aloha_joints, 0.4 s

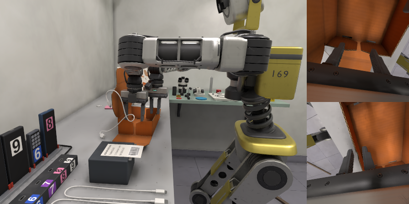R joints 79 36 -89 113 79 -88 -17, 380 -102 91, 1 1 -100, 100 8 1, 22. L joints 91 12 -104 86 91 -76 -11, 445 5 84, 1 0 -100, -100 -9 -1, 61. Torso joints 387. Base. Camera 140 786 354, 26 -94 -23, -96 -28 2
[1.585, 0.217, -1.815, 1.503, 1.592, -1.329, -0.193, 0.56, 1.371, 0.629, -1.554, 1.979, 1.377, -1.530, -0.303, 0.20, 0.387, 0.000, 0.000, 0.000]

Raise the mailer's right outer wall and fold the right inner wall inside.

[1.570, 0.216, -1.823, 1.488, 1.591, -1.322, -0.204, 0.56, 1.337, 0.942, -1.448, 1.967, 1.502, -1.403, -0.287, 0.04, 0.386, 0.000, 0.000, 0.000]
